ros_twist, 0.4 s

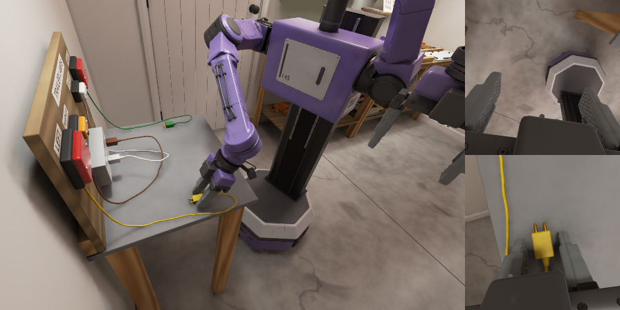R 604 37 779, 46 -21 -86, -42 -91 0, 39. L 455 368 1085, 0 0 -100, 0 -100 0, 94. Base. Camera 853 338 1289, -58 -48 -66, -70 71 10

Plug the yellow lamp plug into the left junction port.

right_twist: {linear: {x: 0.004, y: -0.002, z: 0.015}, angular: {x: 0.00, y: 0.00, z: 0.00}}
right_gripper: {position: 0.000}
left_twist: {linear: {x: 0.000, y: 0.000, z: 0.000}, angular: {x: 0.00, y: 0.00, z: 0.00}}
left_gripper: {position: 0.094}
cmd_vel: {linear: {x: 0.000, y: 0.000}, angular: {z: 0.000}}
